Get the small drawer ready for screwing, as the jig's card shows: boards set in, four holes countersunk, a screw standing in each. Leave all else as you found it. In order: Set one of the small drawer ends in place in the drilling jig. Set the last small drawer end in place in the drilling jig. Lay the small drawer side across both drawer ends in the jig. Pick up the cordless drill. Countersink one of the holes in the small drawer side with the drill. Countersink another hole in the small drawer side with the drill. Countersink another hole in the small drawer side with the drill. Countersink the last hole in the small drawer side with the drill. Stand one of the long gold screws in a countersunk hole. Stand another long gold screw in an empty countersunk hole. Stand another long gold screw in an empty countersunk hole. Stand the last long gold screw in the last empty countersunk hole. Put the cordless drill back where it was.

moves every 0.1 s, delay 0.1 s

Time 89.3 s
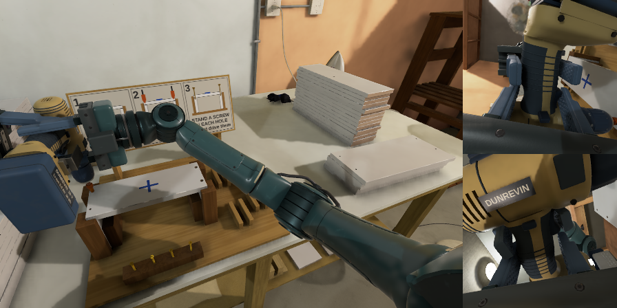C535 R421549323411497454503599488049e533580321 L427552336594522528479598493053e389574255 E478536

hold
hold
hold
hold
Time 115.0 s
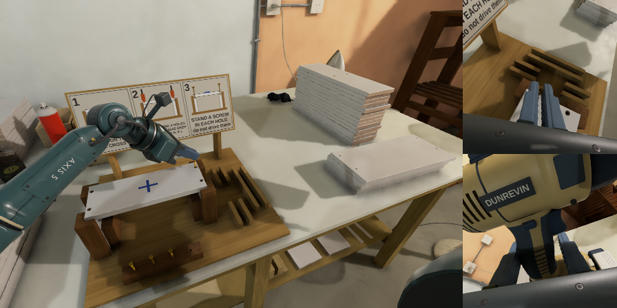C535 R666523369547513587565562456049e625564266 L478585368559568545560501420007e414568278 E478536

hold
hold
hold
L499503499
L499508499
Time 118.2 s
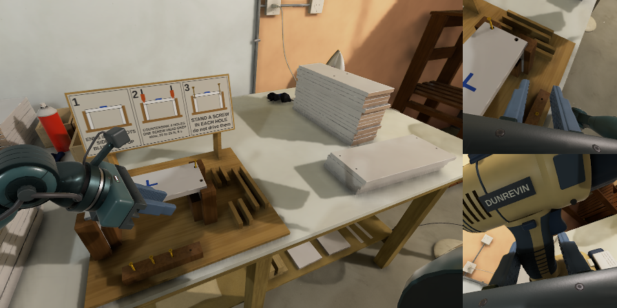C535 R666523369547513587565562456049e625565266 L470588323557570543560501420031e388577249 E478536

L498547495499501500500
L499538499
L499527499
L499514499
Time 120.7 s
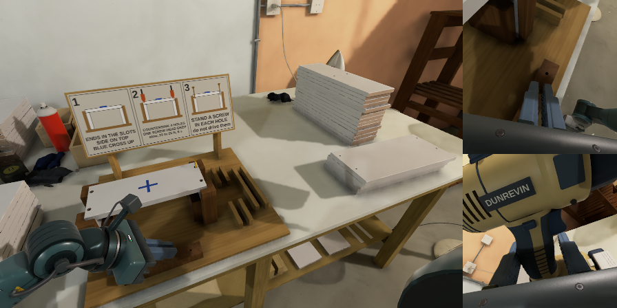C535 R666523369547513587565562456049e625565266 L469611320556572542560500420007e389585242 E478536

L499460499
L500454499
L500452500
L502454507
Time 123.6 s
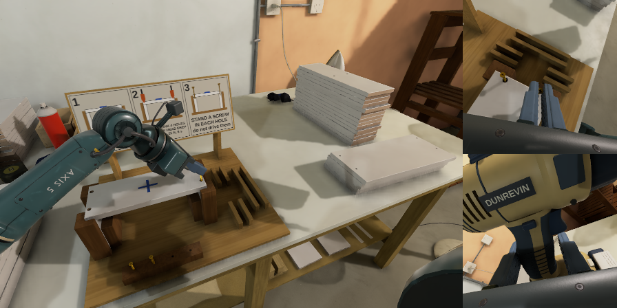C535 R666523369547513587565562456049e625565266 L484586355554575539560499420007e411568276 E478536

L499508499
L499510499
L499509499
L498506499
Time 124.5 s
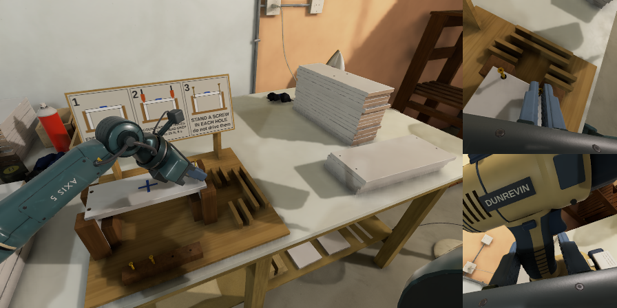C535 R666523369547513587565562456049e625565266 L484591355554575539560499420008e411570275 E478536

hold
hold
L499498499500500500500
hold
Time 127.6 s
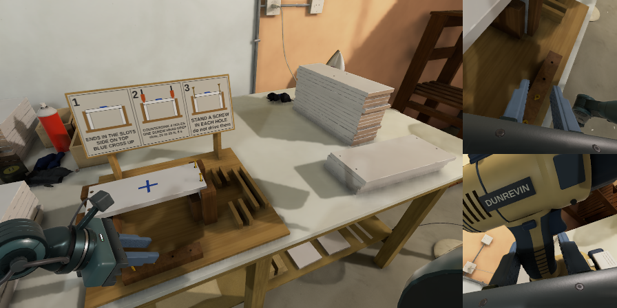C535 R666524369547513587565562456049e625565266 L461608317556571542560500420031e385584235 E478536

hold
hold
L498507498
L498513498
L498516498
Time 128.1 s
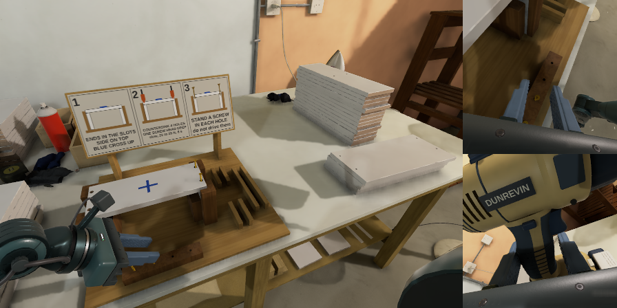C535 R666524369547513587565562456049e625565266 L460610317556571542560500420031e385584234 E478536

L499515499
L499509499
L499503499
hold
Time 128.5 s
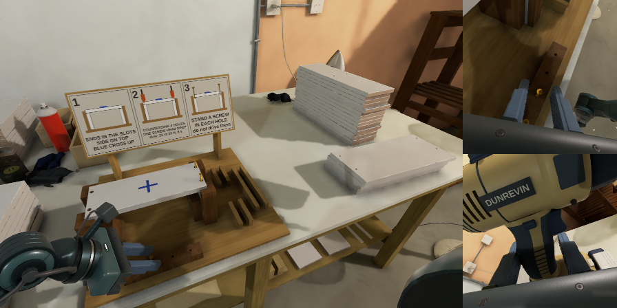C535 R666524369547513587565562456049e625565266 L460615317556571542560500420031e385586233 E478536

L499499499500500500469
hold
hold
hold
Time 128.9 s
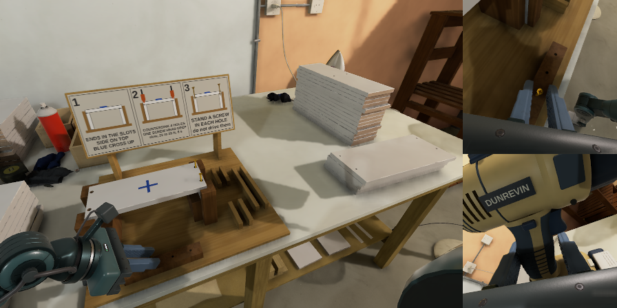C535 R666524369547513587565562456049e625565266 L460615317556571542560500420011e385586233 E478536

hold
hold
hold
hold
L499490500
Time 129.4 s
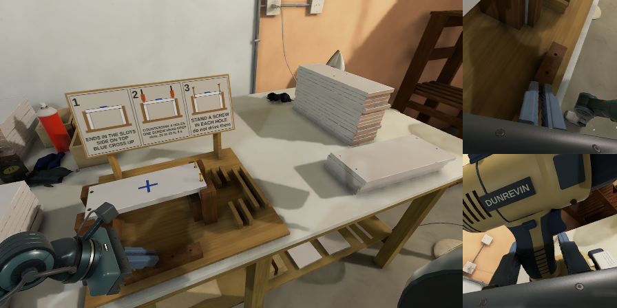C535 R666524369547513587565562456049e625565266 L460615317556571542560500420007e385586233 E478536

L499477500
L499463499
L499453499
L499448499
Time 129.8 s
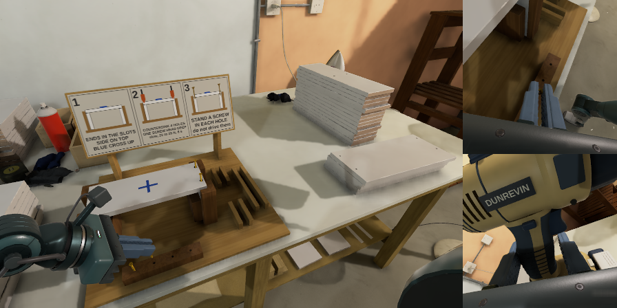C535 R666523369547513587565562456049e625565266 L460600317556571542560500420007e383581237 E478536

L496448501
L485455510
L473465519
L463480526
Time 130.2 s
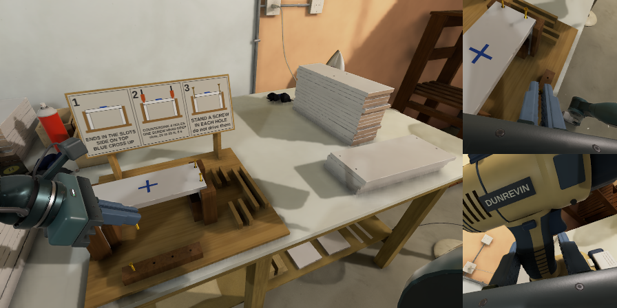C535 R666524369547513587565562456049e625565266 L454580321556571542559500420007e381572244 E478536

L456493531
L454500532
L455500532
L456501531500499500500
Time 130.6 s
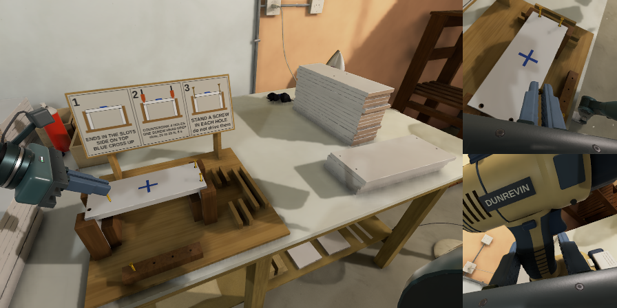C535 R666523369547513587565562456049e625565266 L435579335557571541559500419007e382569247 E478536

L459502529
L470508520
L483513511
L492511504
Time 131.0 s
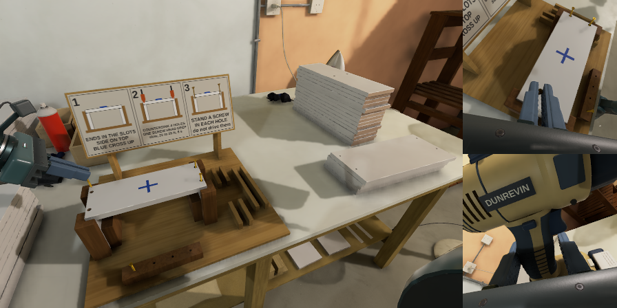C535 R666524369547513587565562456049e625565266 L422582345557571542560499420007e384567251 E478536

hold
hold
hold
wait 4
L498502499498500501500
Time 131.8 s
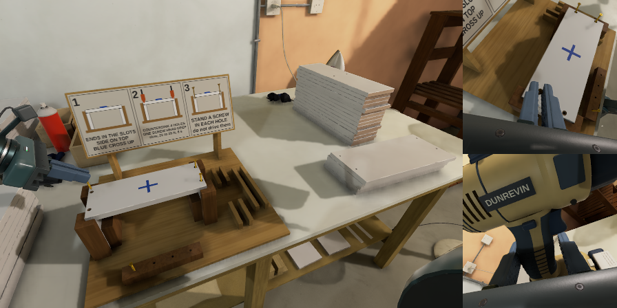C535 R666524369547513587565562456049e625565266 L422583345556571542560500420007e384568251 E478536

L498505499496500502500
L499507500497500501500
L499507500
hold
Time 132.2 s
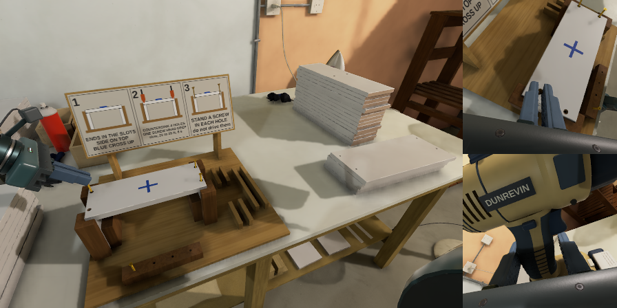C535 R666524369547513587565562456049e625565266 L422586345555574539560497420007e384567252 E478536

hold
hold
L499505499
L499509499
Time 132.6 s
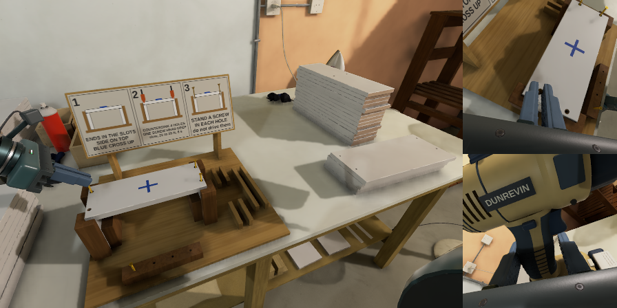C535 R666524369547513587565562456049e625565266 L422587345555574539560497420007e384568252 E478536

L499511499
L499510499
L499506499
hold
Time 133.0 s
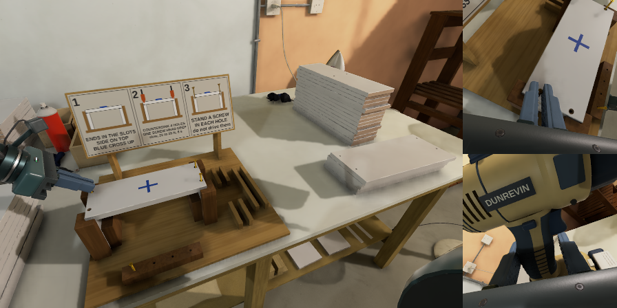C535 R666524369547513587565562456049e625565266 L422590345555574539560497420007e385569251 E478536

hold
L498500499500500500524
hold
hold
hold
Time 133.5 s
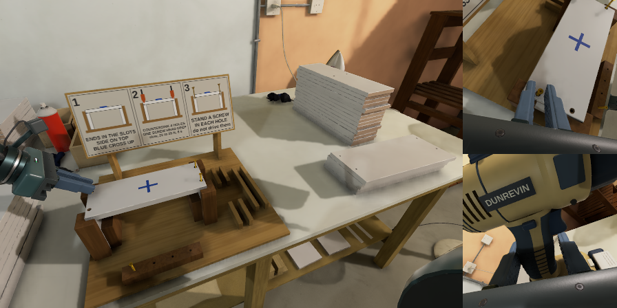C535 R666524369547513587565562456049e625565266 L421591345555574539560497420023e385569251 E478536

hold
hold
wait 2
L500495499
L500486499
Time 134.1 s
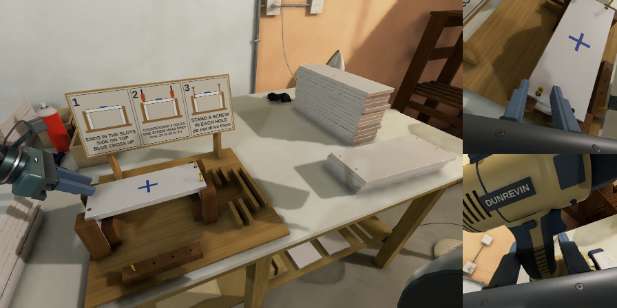C535 R666524369547513587565562456049e625565266 L421590345555574539560497420031e385569251 E478536

L503479494
L511477486
L521482476501500499500
L528491467
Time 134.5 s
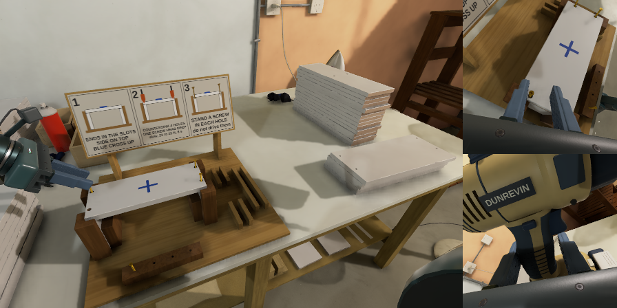C535 R666524369547513587565562456049e625565266 L425582341555574539560498420031e382567249 E478536

L532498463502500499500
L534500462
L533503462501501499500
L532507463501501498500
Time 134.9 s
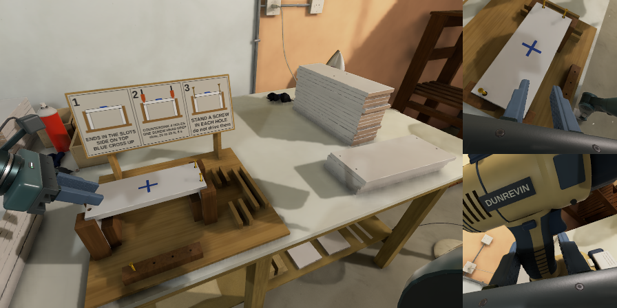C535 R666523369547513587565562456049e625565266 L440580326555572541560499420031e379570239 E478536

L527518469
L519533478501501499500
L510543487
L503547495
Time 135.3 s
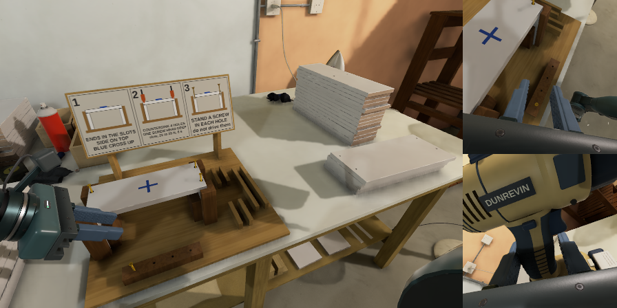C535 R666524369547513587565562456049e625565266 L451591314557571542560499420031e379576231 E478536

L499540499
L499530499
L499519499
L499508499
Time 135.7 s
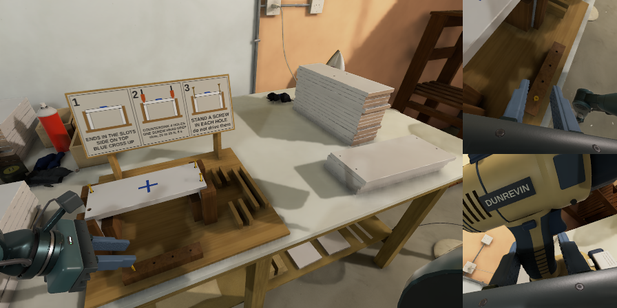C535 R666523369547513587565562456049e625565266 L451607313557571541559499419031e380581227 E478536

hold
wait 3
L499499500
hold
hold
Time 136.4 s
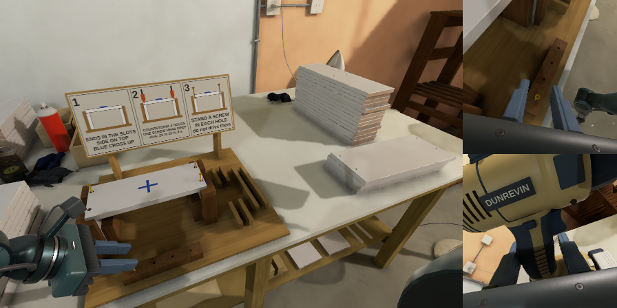C535 R666524369547513587565562456049e625565266 L451608314557571541559499420031e380581227 E478536

hold
L498506498
L498513498
L498516498
L499515498
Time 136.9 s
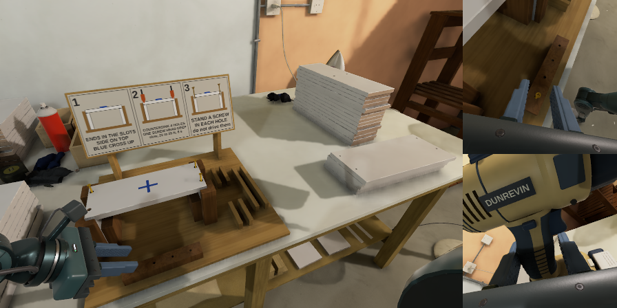C535 R666524369547513587565562456049e625565266 L451611313557571542559499420031e381582226 E478536

L499509499
hold
hold
L499500499500499500469
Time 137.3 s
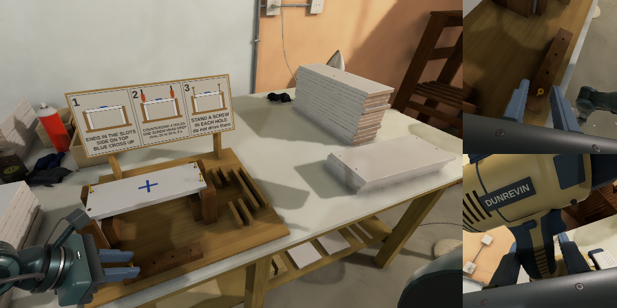C535 R666524369547513587565562456049e625565266 L451615313557571542559499420031e381583225 E478536

hold
hold
hold
hold
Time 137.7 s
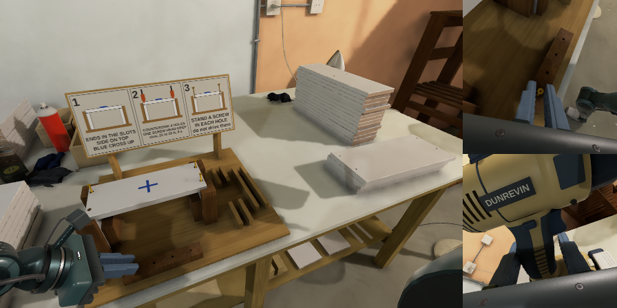C535 R666524369547513587565562456049e625565266 L451615313557571542560499420007e381583225 E478536

hold
hold
hold
L499491499
L500479499
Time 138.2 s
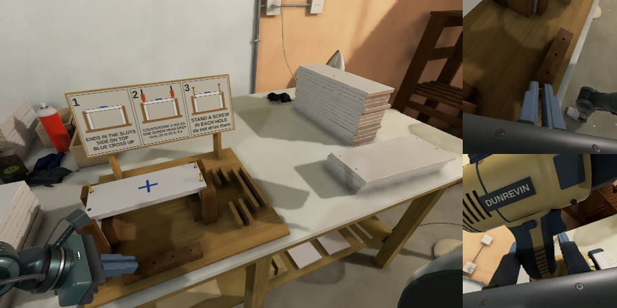C535 R666524369547513587565562456049e625565266 L451613313557571542560499420007e381582225 E478536

L500466499
L499456499
L499451499
L498450501
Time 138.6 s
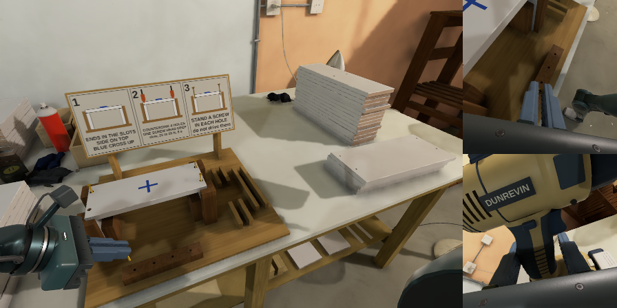C535 R666523369547513587565562456049e625565266 L451595313556571542560500420007e379577230 E478536

L490453507
L480461515
L469476523
L462490529
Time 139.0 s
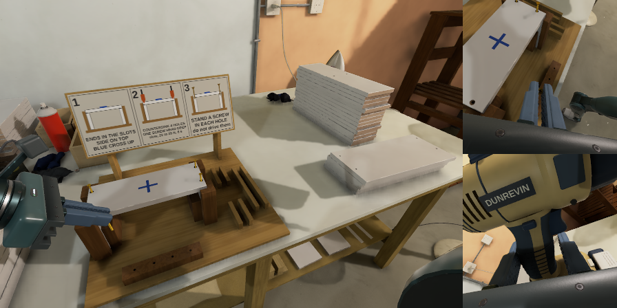C535 R666524369547513587565562456049e625565266 L443579319557571542560499420007e377570236 E478536

L461499530
L463503528
L473508520
L486513510
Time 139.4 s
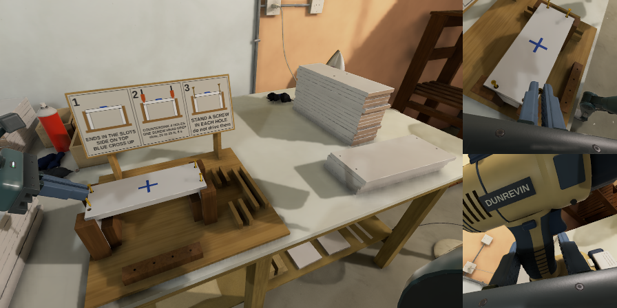C535 R666524369547513587565562456049e625565266 L428580331557571542560499420007e379569240 E478536

L493511503
L497504500
hold
hold
L498502499498500501500
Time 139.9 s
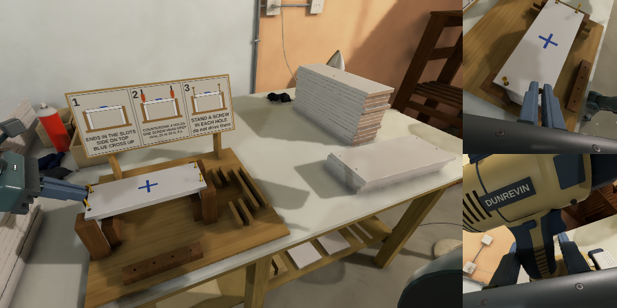C535 R666524369547513587565562456049e625565266 L427583332557571542560499420007e379570240 E478536

L498504499496500502500
L498506499497500501500
L499506499
L499504499
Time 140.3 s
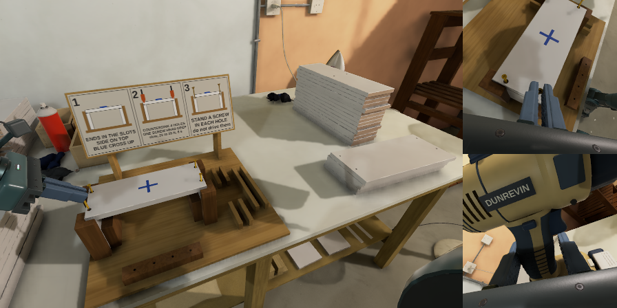C535 R666524369547513587565562456049e625565266 L426585332555574539560497420007e379570241 E478536

L499502499500500500500
hold
hold
L499504500
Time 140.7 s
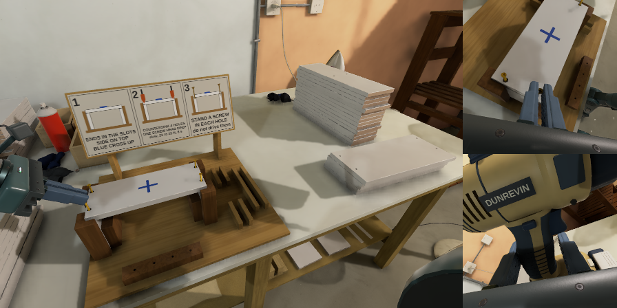C535 R666524369547513587565562456049e625565266 L426586332555574539560497420007e379570241 E478536

L499509500
L499511499
L498510499
hold
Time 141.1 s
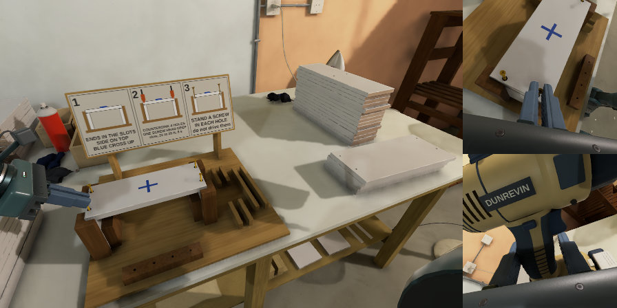C535 R666524369547513587565562456049e625565266 L426589332555574539560497420007e380571241 E478536

L499502499
hold
hold
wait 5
L499501499500500500524
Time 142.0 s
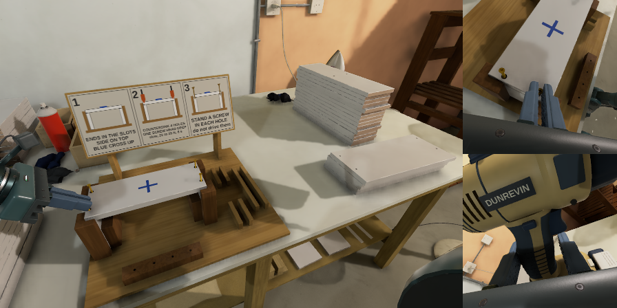C535 R666524369547513587565562456049e625565266 L426590332555574539560497420007e380572240 E478536

hold
L499500499
hold
hold
